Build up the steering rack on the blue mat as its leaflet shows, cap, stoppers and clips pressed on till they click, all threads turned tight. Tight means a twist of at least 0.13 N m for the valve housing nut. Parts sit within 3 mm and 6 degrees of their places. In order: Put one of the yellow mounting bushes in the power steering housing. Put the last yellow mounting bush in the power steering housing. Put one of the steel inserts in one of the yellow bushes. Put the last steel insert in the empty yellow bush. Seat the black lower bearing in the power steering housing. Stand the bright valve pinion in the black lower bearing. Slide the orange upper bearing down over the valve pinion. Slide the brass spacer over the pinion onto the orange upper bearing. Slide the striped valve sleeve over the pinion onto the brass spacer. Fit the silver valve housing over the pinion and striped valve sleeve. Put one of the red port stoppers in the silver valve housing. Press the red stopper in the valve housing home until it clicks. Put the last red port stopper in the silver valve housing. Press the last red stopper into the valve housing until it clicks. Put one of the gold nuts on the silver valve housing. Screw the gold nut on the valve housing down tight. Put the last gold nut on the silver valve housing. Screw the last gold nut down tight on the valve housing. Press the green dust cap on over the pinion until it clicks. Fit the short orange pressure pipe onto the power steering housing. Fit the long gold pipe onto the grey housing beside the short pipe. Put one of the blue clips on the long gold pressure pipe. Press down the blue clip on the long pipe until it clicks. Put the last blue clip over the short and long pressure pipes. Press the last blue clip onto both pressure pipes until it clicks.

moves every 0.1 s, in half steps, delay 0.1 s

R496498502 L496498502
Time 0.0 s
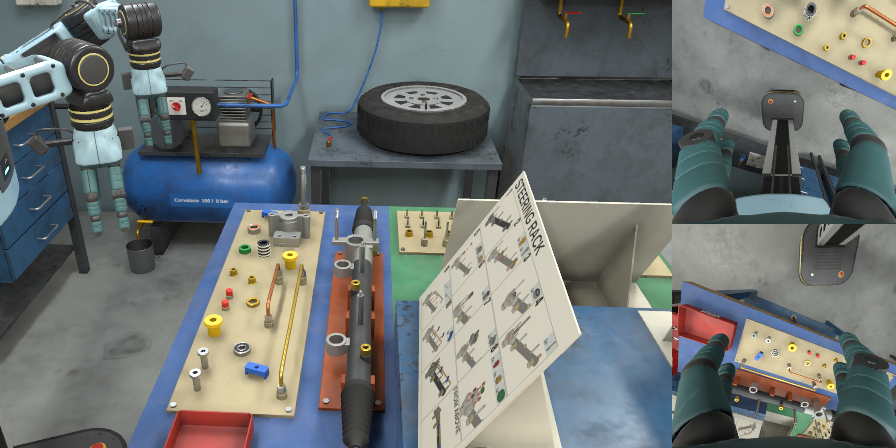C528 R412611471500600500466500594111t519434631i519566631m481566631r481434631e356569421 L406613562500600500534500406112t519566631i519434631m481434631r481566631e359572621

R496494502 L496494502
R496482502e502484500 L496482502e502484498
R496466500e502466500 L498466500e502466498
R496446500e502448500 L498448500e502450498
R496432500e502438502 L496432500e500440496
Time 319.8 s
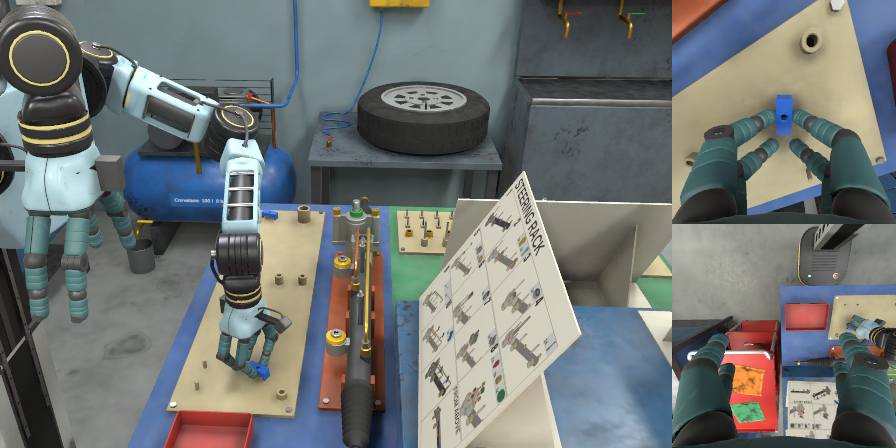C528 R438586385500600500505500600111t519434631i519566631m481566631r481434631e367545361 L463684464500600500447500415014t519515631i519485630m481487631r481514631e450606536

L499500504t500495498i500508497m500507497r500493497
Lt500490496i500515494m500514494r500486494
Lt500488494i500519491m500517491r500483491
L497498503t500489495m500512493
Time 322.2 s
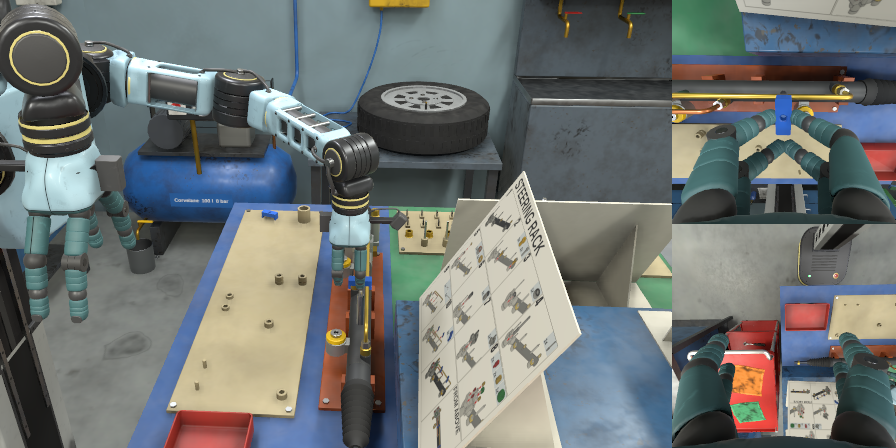C528 R438586385500600500505500600111t519434631i519566631m481566631r481434631e367545361 L506649477500600499495499400011t519513630i519486630m481495628r481506628e455588534

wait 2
L499500502
L500502500
L500506500
L499508502t500489496i500520490
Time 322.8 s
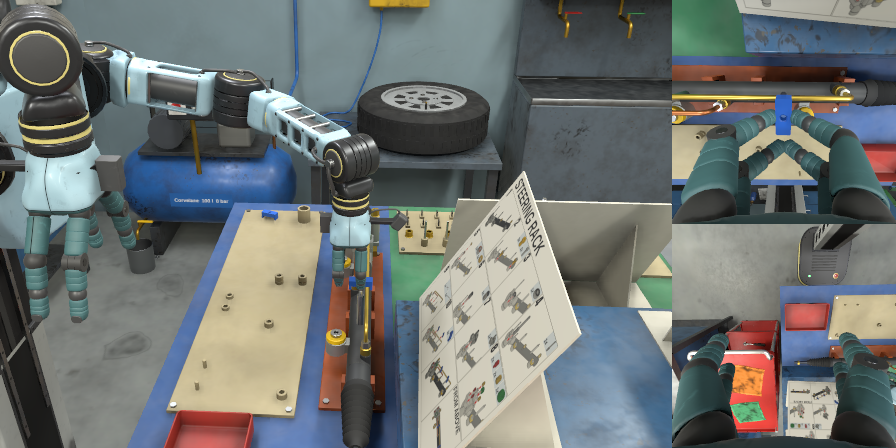C528 R438586385500600500505500600111t519434631i519566631m481566631r481434631e367545361 L507649477500600500495500400011t519513630i519486630m481495628r481506628e455588534

L499512502
L497514503
L497514503
L497514503
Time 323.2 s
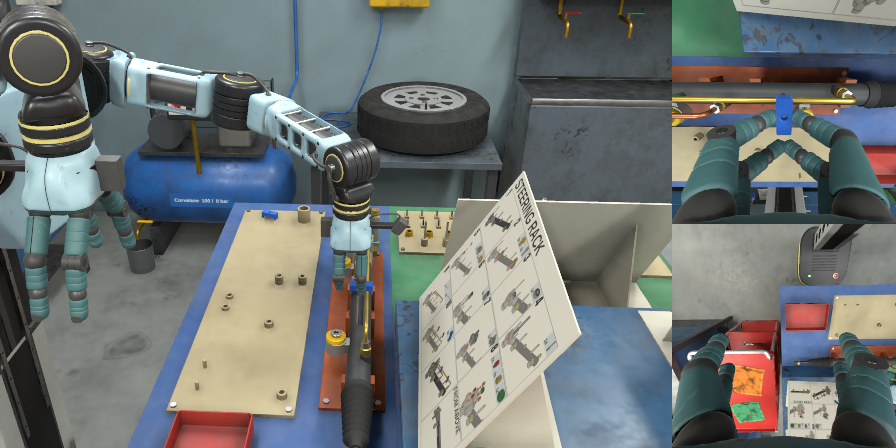C528 R438586385500600500505500600111t519434631i519566631m481566631r481434631e367545361 L507651476500600500495500400011t519513630i519487630m481495628r481506628e455589533

L497514503
L496514502
L496510502
hold
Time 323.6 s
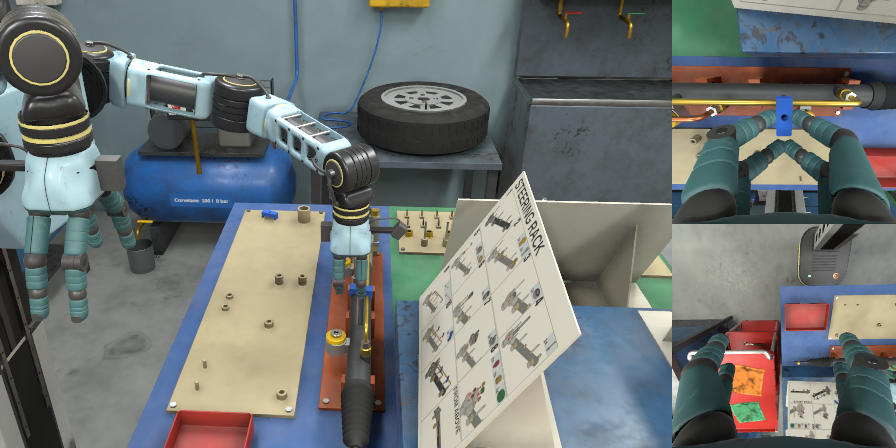C528 R438586385500600500505500600111t519434631i519566631m481566631r481434631e367545361 L507653477500600500495500400010t519513630i519487630m481495628r481506628e455589533

hold
hold
hold
L499498502t500491497i500515494m500509496r500491496
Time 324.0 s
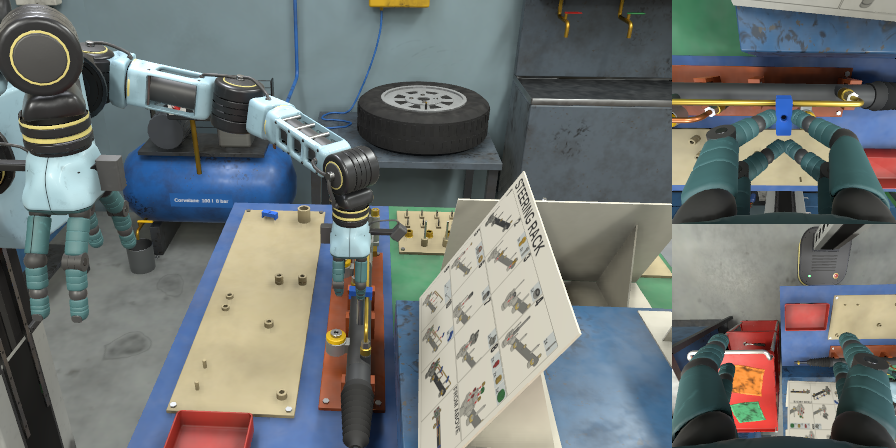C528 R438586385500600500505500600111t519434631i519566631m481566631r481434631e367545361 L507654477500600500495500400010t519513630i519486630m481495628r481506628e455590533

L499496502t500497499i500506498m500504499r500496499
L499492502t500501500i500499500m500499500r500501500
L499488502t500503500i500497500m500497500r500503500
L497480503t500505500i500496500m500495500r500504500
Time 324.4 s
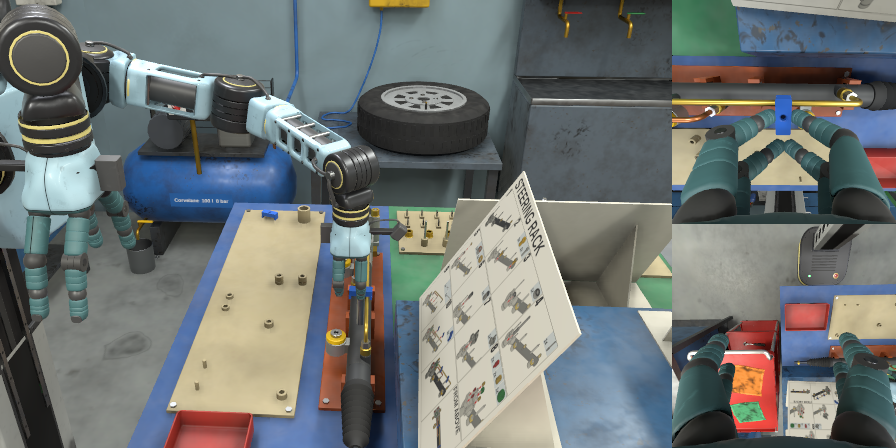C528 R438586385500600500505500600111t519434631i519566631m481566631r481434631e367545361 L507653476500600500495500400014t519514631i519484631m481494629r481507629e455590533

L496472505
L496476505t500502500m500494500r500505500
Lt500501500i500499500m500493501r500506501
Lt500501500m500493502r500507502
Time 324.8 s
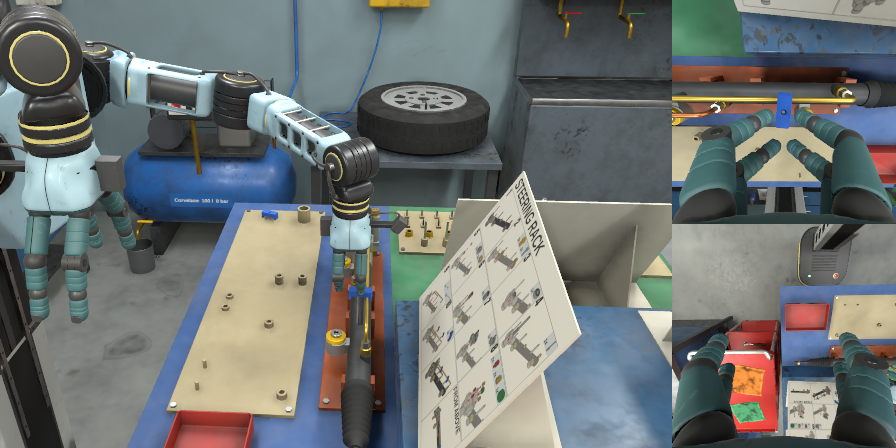C528 R438586385500600500505500600111t519434631i519566631m481566631r481434631e367545361 L507650477500600500495500400021t519518631i519481631m481488629r481512629e455588534

Lm500494502r500506502
hold
Lm500497501r500503501
L497500503500502500500
L497510503500508500500
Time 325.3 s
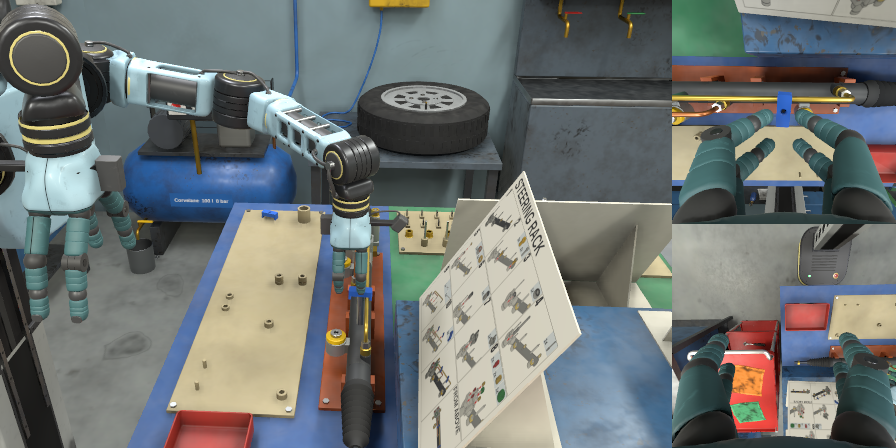C528 R438586385500600500505500600111t519434631i519566631m481566631r481434631e367545361 L507650477500600500495500400022t519519631i519481631m481482631r481518631e455588534

L497520503500514500500
L497522503500514500500
L497520503
hold
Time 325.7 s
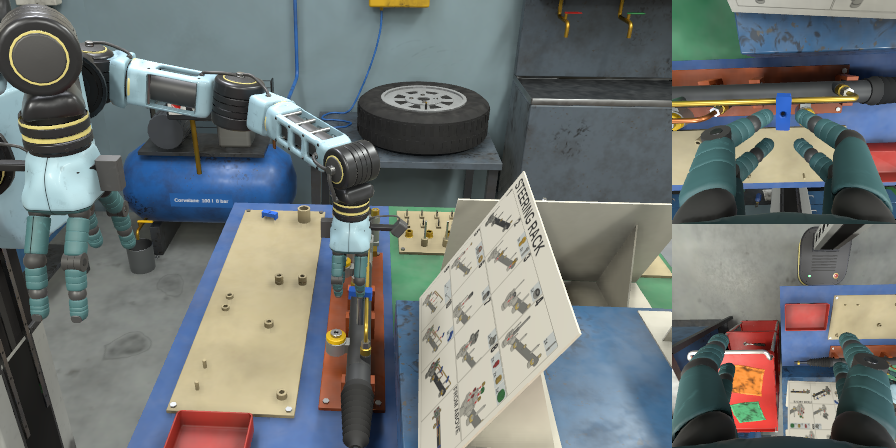C528 R438586385500600500505500600111t519434631i519566631m481566631r481434631e367545361 L507652477500600500490500401022t519519631i519481631m481481631r481519631e455589533

hold
hold
hold
hold
L497500503t500496500i500504500m500505500r500495500
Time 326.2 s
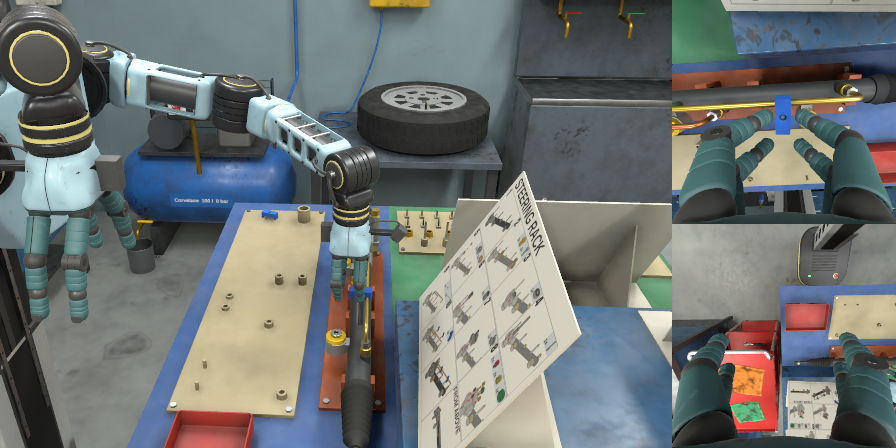C528 R438586385500600500505500600111t519434631i519566631m481566631r481434631e367545361 L507654477500600500488500401022t519519631i519481631m481481631r481519631e455590533

hold
L497502503m500505500
Lt500496500i500504500m500505500r500495500
Lt500496500i500499500m500504500r500495500
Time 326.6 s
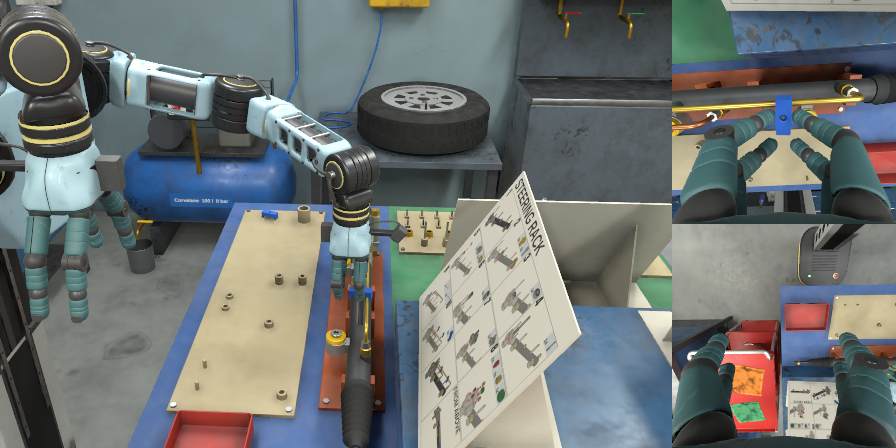C528 R438586385500600500505500600111t519434631i519566631m481566631r481434631e367545361 L507654477500600500488500401015t519515631i519484631m481485631r481515631e455590533

Lt500498500
Lt500497499i500507498m500506498r500495498
L497498500500498500500t500493497i500516494m500512494r500489494
L497498500500492500500t500490495i500521491m500517491r500484491
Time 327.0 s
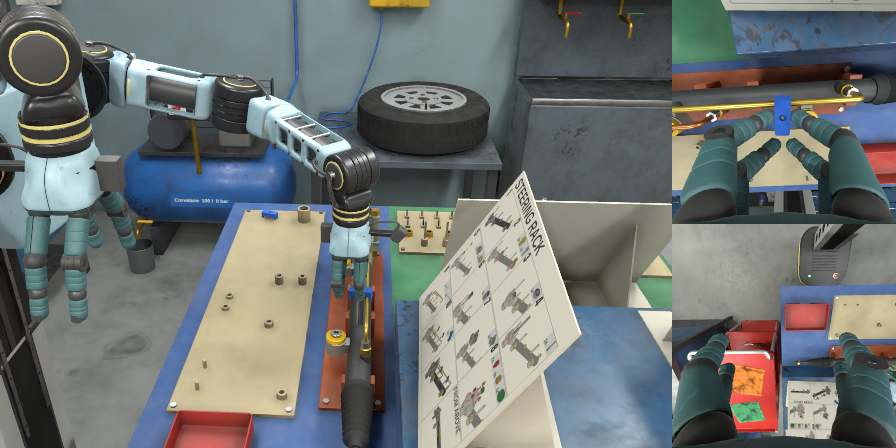C528 R438586385500600500505500600111t519434631i519566631m481566631r481434631e367545361 L507654477500600500488500401014t519513631i519483631m481489631r481510631e455590533

L497498500500486500500r500487493
Lt500489495i500520491m500513494r500488494
L497498500
hold
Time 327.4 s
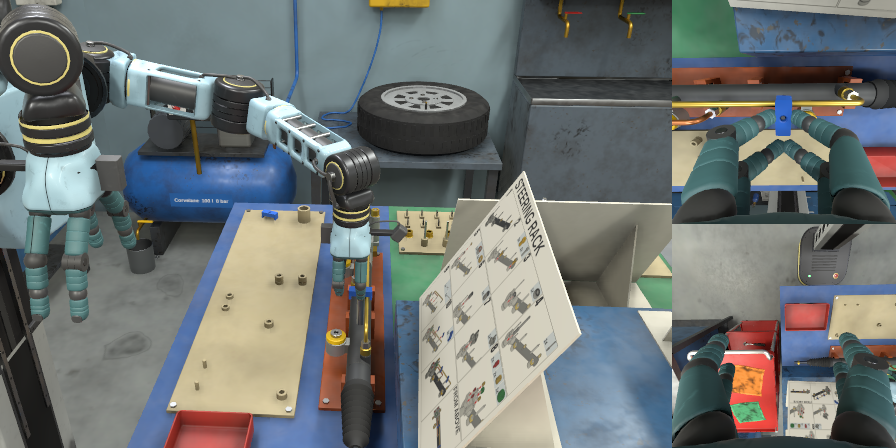C528 R438586385500600500505500600111t519434631i519566631m481566631r481434631e367545361 L507654477500600500494500400011t519513630i519486630m481495628r481506628e455590532

hold
hold
Lt500494498i500510496m500506497r500494497
L496496502t500499500i500499500m500499500r500499500
L496492502t500502500i500498500m500498500r500502500
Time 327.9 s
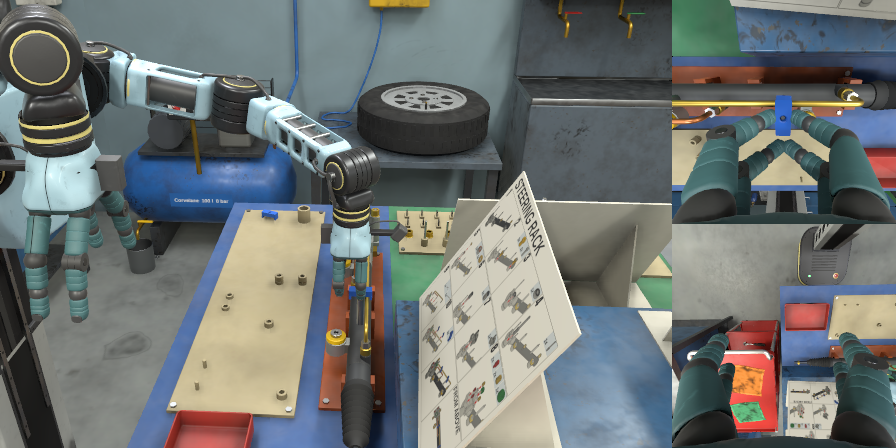C528 R438586385500600500505500600111t519434631i519566631m481566631r481434631e367545361 L507654477500600500494500400011t519513630i519485630m481495629r481506628e455590532

L497486503t500504500i500496500m500496500r500504500
L497478503t500505500m500497500r500504500
L496472505m500497500
L496476505m500493501r500506501
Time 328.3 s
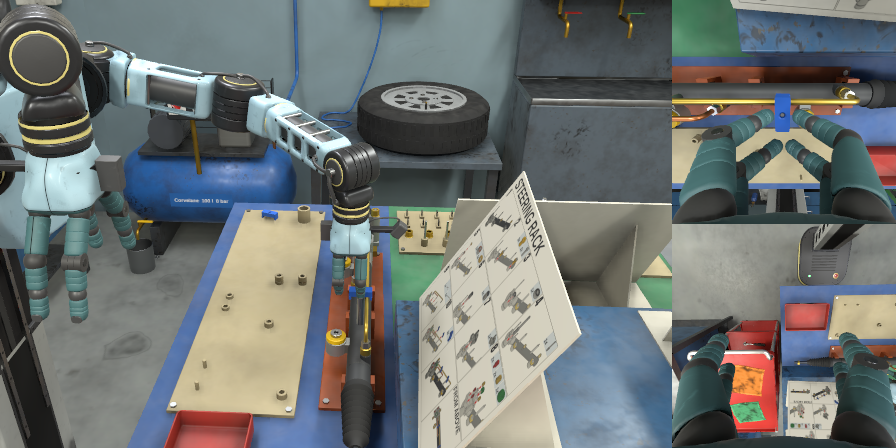C528 R438586385500600500505500600111t519434631i519566631m481566631r481434631e367545361 L507652476500600500494500400019t519517630i519482631m481491629r481510628e455589533

Lm500492501r500507501
Lt500501501m500492502r500507502
Lr500505502
Lm500497501
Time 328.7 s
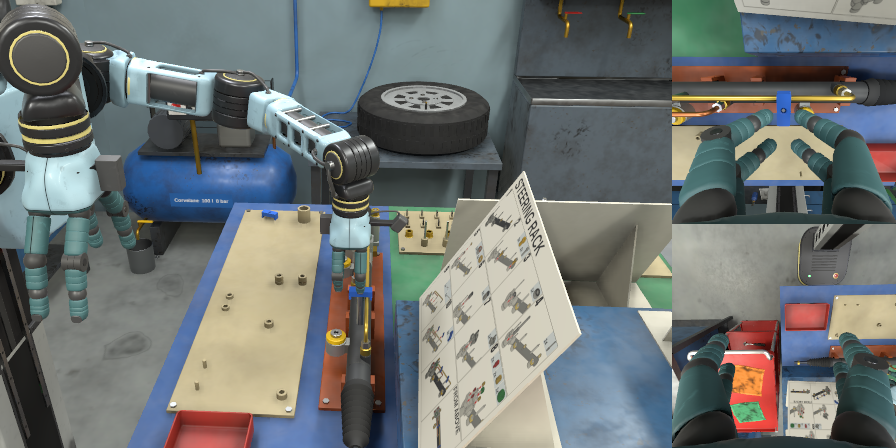C528 R438586385500600500505500600111t519434631i519566631m481566631r481434631e367545361 L507649477500600500494500400022t519519631i519481631m481483630r481517630e455588534

Lr500502501
Lt500495500i500504500m500504500r500496500
L499500502500498500500
Lt500495500r500495500
L499504502t500495500i500504500m500504500r500495500
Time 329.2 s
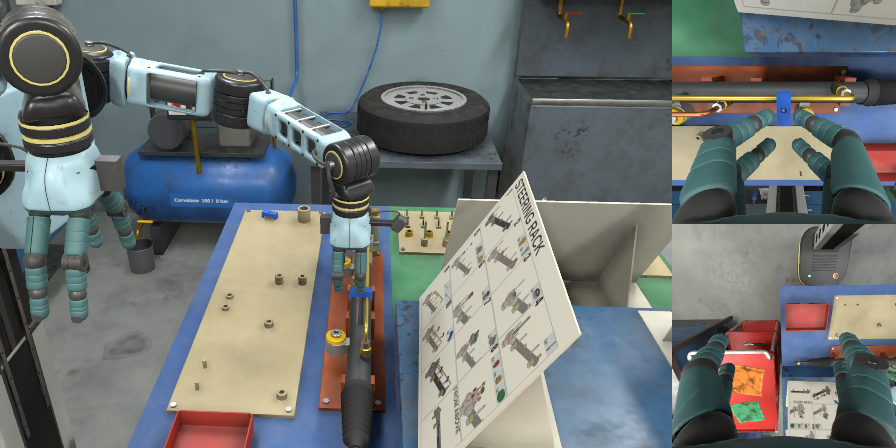C528 R438586385500600500505500600111t519434631i519566631m481566631r481434631e367545361 L507649477500600500495500400016t519516631i519483631m481484631r481516631e455588533

L497508503t500495500i500504500m500504500r500496500
L497514503t500495500m500504500r500495500
L497518503t500495500i500504500m500504500r500495500
L497522503t500495500i500504500m500504500r500495500
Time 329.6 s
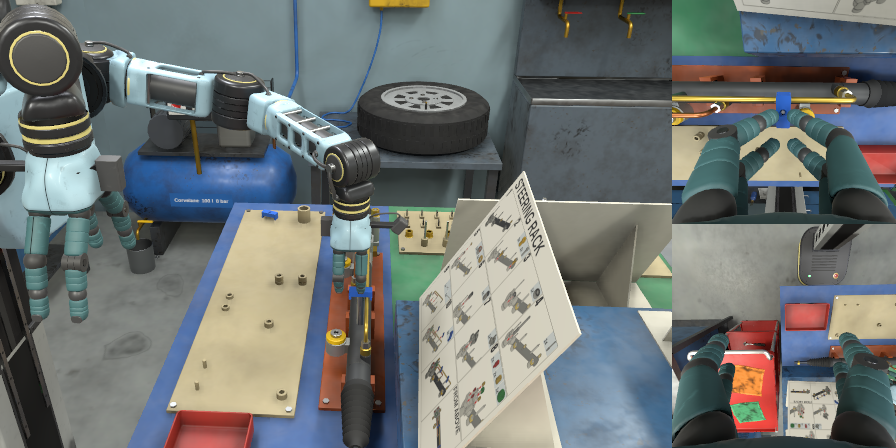C528 R438586385500600500505500600111t519434631i519566631m481566631r481434631e367545361 L507650477500600500495500400008t519511631i519487631m481488631r481512631e455588533

L497524503501500498500t500495500m500504500r500495500
L498526506i500504500m500504500r500496500
L498522506m500504500
L499510507i500505500m500504500
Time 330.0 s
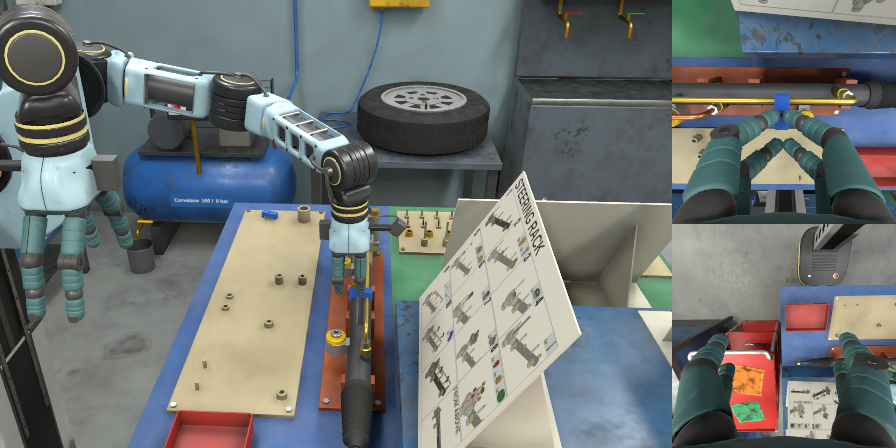C528 R438586385500600500505500600111t519434631i519566631m481566631r481434631e367544361 L507652476502600500495500400002t519506631i519488631m481492631r481506631e455589532

L499498507i500503500
L499490507t500490495i500515493m500515492r500484492
L498484506t500480488i500528483m500528482r500471481
L498484506t500474483i500535474m500536472r500463471
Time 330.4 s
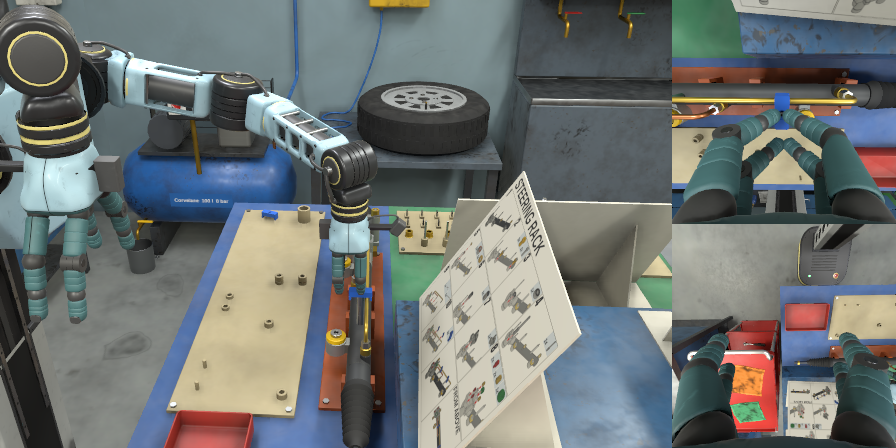C528 R438586385500600500505500600111t519434631i519566631m481566631r481434631e367544361 L507651476501600500495500400000t518505631i519491631m481494632r481506632e455589533

L496484505i500535475
L496484505r500464472
hold
hold
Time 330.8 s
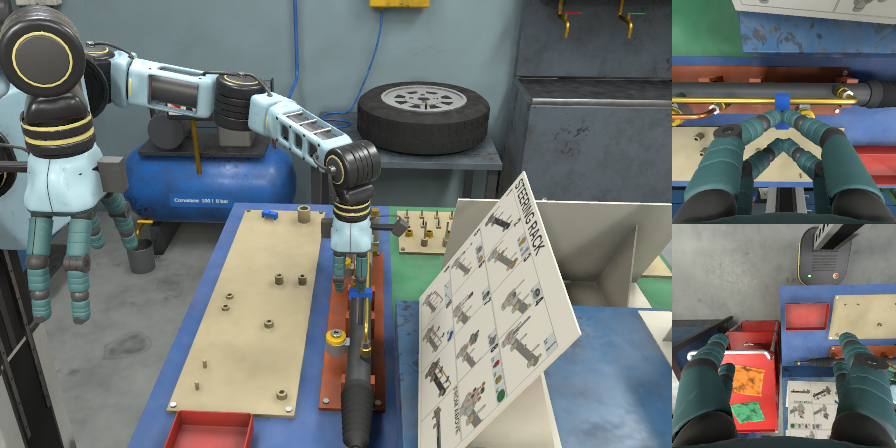C528 R439586385500600500505500600111t519434631i519566631m481566631r481434631e367545361 L507650476500600500495500400000t518505631i519491631m481495631r481504631e455588533

hold
hold
hold
L499504502
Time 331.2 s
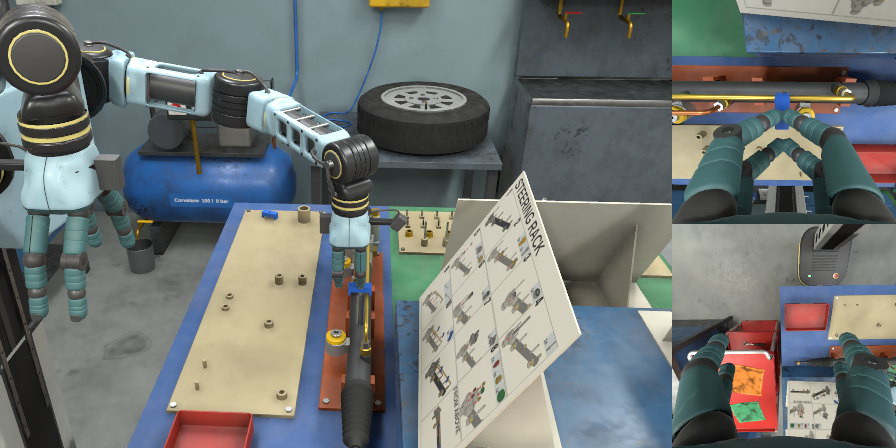C528 R438586385500600500505500600111t519434631i519566631m481566631r481434631e367545361 L507649477500600500495501400000t518505631i519490631m481495631r481504631e455588533

L497510503
L496518505
L496528505
L496532505
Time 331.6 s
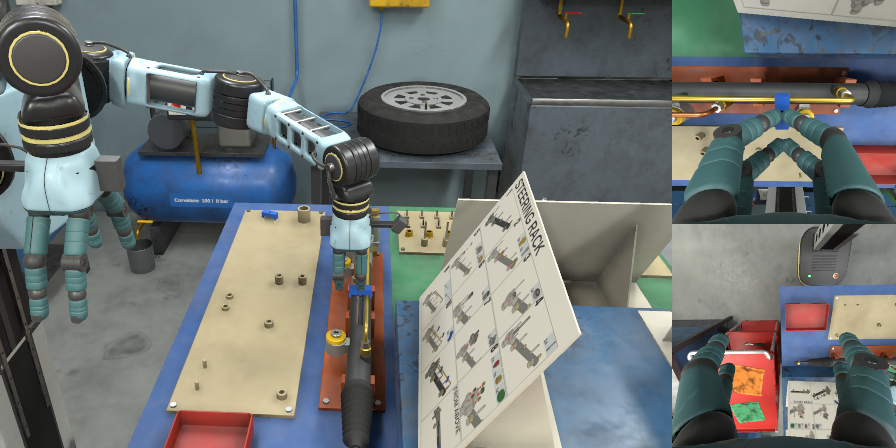C528 R438586385500600500505500600111t519434631i519566631m481566631r481434631e367545361 L507650476501600500495500400000t519505631i519491631m481495631r481504631e455588533

L496536505
L498536506
L498534506
L498518506
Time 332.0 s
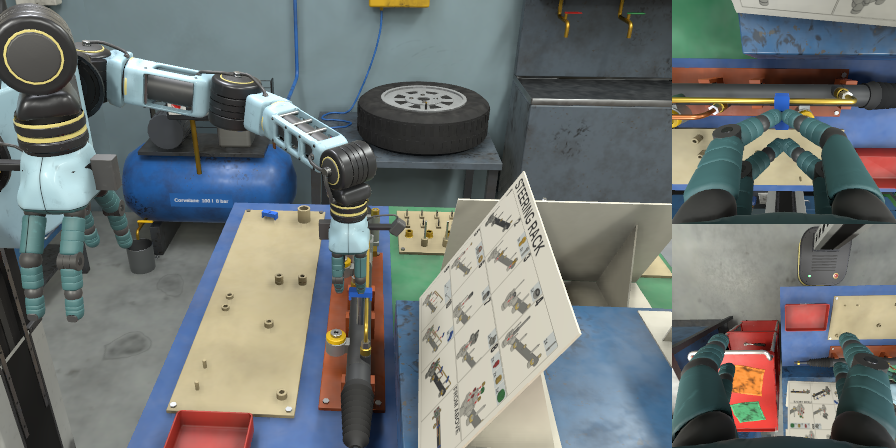C528 R437586385500600500505500600111t519434631i519566631m481566631r481434631e367544361 L507651476503600500495500400000t519505631i519490631m481495631r481504631e455589533

L498500506
L499490507
L498484506
L498482506
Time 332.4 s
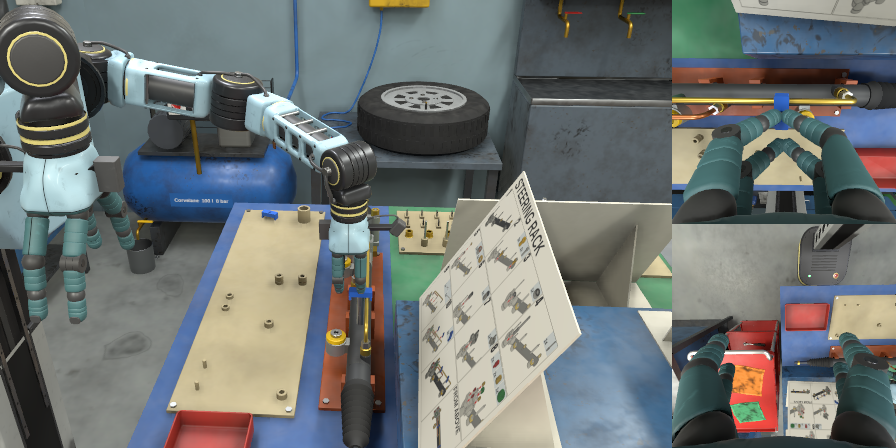C528 R438586385500600500505500600111t519434631i519566631m481566631r481434631e367545361 L507651476502600501495501400000t519505631i519490631m481495631r481504631e455589533

hold
hold
hold
L491476521t500478486i500532478m500531477r500468477
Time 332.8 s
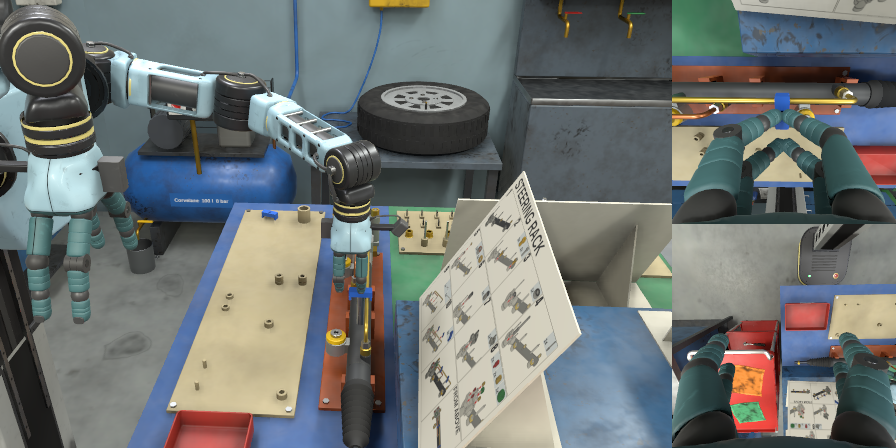C528 R439586385500600500505500600111t519434631i519566631m481566631r481434631e367545361 L507651476500600501495501400000t519505631i519490631m481495631r481504631e455588533

L483470540501502498500t500492494i500516490m500515490r500485490
L468468575501504498500t500509499i500496499m500493499r500508499
L456482606500508500500t500516500i500484502m500484500r500517500
L450494626500508500500
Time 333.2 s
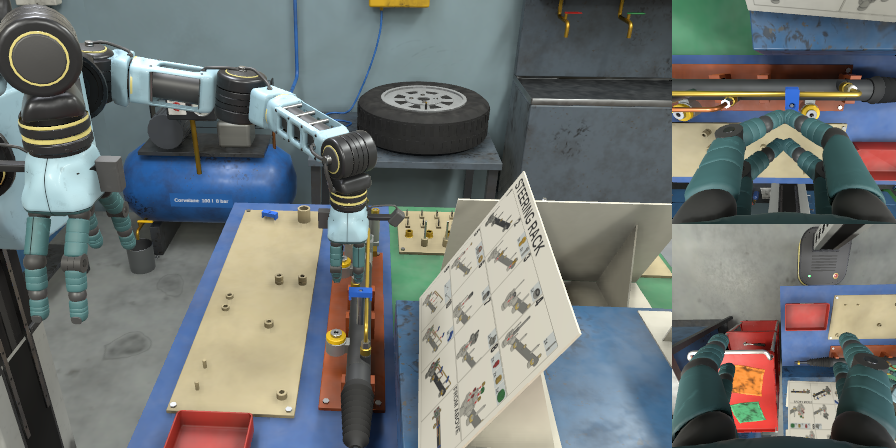C528 R439586385500600500505500600111t519434631i519566631m481566631r481434631e367545361 L506648479500600501494501400000t519505630i519495629m481494630r481505631e455587539

L448504635499510502500t500509501
L444510637500510503500
L441516640500510503500
L439518640500510503500
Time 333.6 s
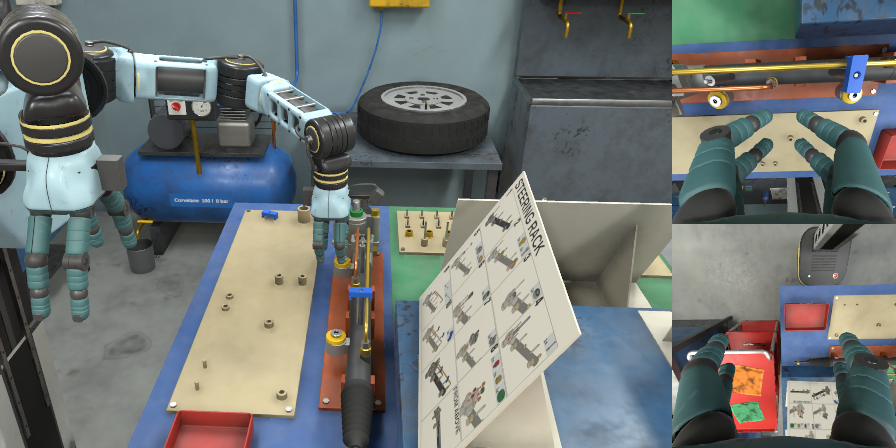C528 R439586385500600500505500600111t519434631i519566631m481566631r481434631e367545361 L498647500501600500489500401025t519521631i519480631m481479631r481521631e451587561

L440522642500510503500
L441524640500510503500
L443528639502510501500
L443528639502510501500
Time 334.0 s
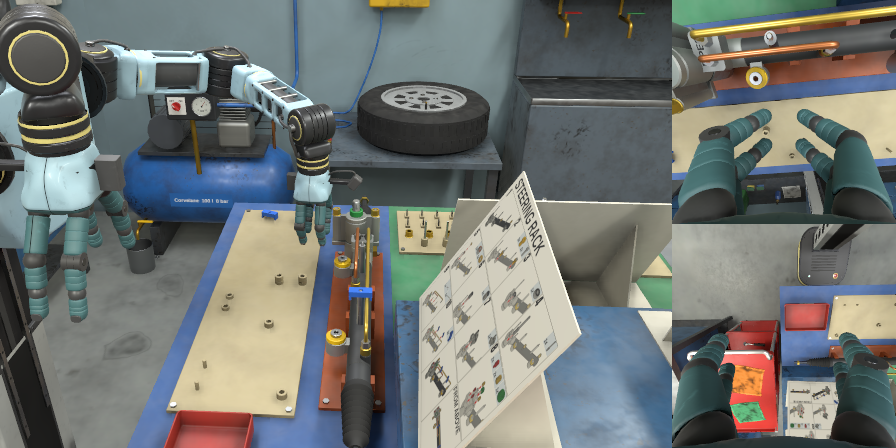C528 R438586385500600500505500600111t519434631i519566631m481566631r481434631e367545361 L489651522501600500484500401026t519521631i519479631m481479631r481521631e440587581

L443530639502510501500
L441530637500510503500
L442532636500510503500
L442532636500510500500
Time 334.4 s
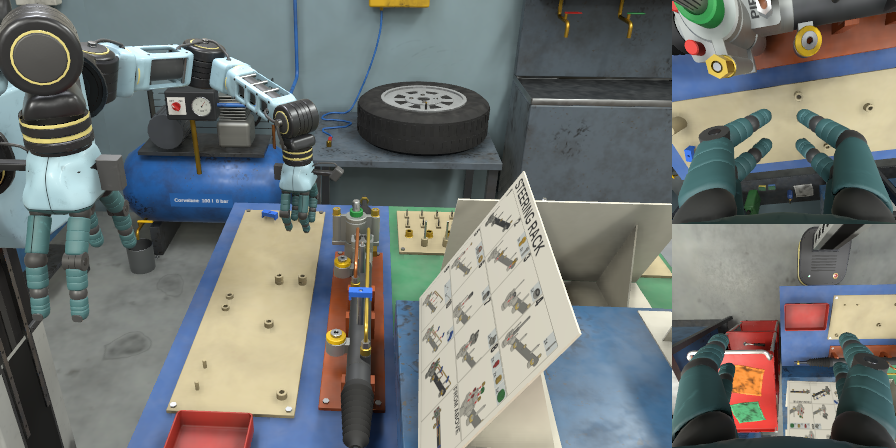C528 R438586386500600500505500600111t519434631i519566631m481566631r481434631e367545361 L481655543501600500479501402026t519521631i519479631m481479631r481521631e425586595

L444534634500510500500
L444534634500510500500
L445536633502510501500
L445538633502510501500
